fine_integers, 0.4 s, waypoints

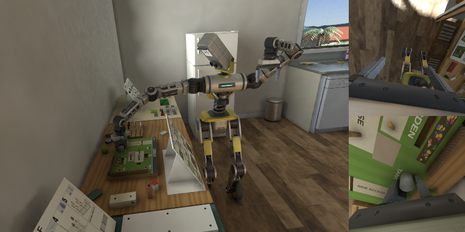R 238 -746 826, -13 -11 -99, 64 -77 0, 44. L 289 182 1223, 0 0 -100, 0 -100 0, 110. Base. Camera 1462 -491 1540, -92 8 -39, 11 99 -5
23814,-74561,82631,28916,10369,-2478,4415,28931,18151,122323,31410,14,6,11000,0,0,0

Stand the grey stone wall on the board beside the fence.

23121,-74864,85705,28824,10566,-2542,4415,28954,18145,122320,31410,15,6,11000,-3,5,0
